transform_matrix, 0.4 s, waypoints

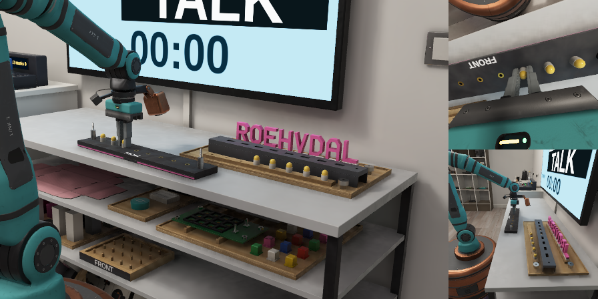R 371 290 36, 0 0 -100, -44 90 0, 15. Base. Camera 14 -1197 416, 40 88 -25, 91 -41 3
matrix: -0.897 -0.442 -0.001 0.371 -0.442 0.897 -0.002 0.290 0.002 -0.002 -1.000 0.036; gripper: 0.015
base: 0.000 0.000 0.000

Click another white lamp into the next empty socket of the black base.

matrix: -0.897 -0.443 -0.001 0.371 -0.443 0.897 -0.001 0.290 0.002 -0.001 -1.000 0.038; gripper: 0.029
